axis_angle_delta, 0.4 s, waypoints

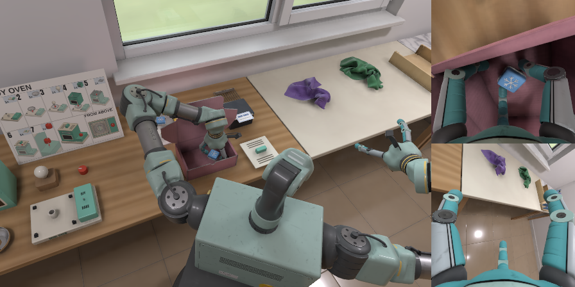R 435 -344 306, 86 11 -50, 25 -94 22, 142, tips 0 -82 147, 71 41 147, -71 41 147. L 449 212 22, 18 -3 -98, -63 -77 -9, 61, tips 0 38 147, 31 -18 146, -35 -21 146. Base. Camera -281 64 975, 62 13 -77, 28 -96 6

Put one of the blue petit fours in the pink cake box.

right position: 0.0 0.0 0.0; rotation: -0.58 -0.81 0.12 0.1
left position: -0.2 0.1 2.2; rotation: 0.81 -0.50 -0.31 0.3; gripper: 5.3; thumb: 0.0 -0.3 0.0; index: 0.1 0.0 0.0; middle: 0.3 0.3 0.0
base: 0.0 0.0 0.0
